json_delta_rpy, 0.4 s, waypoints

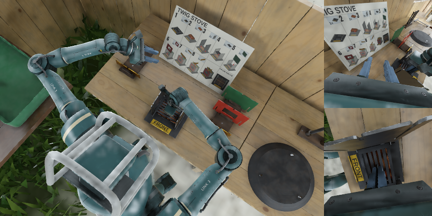R 392 114 79, -4 14 -99, 95 30 0, 3. L 468 309 235, 64 -51 -57, -63 -78 -1, 34. Base. Camera 131 -109 1122, 21 23 -95, 75 -66 1

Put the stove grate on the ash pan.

{"right": {"rotation": {"roll": -0.1, "pitch": -0.3, "yaw": 0.0}, "grip": 0.31}, "left": {"position": {"x": 23.4, "y": -34.0, "z": -10.0}}, "base": {"forward": 0.0, "left": 0.2, "turn_left": 0.0}}
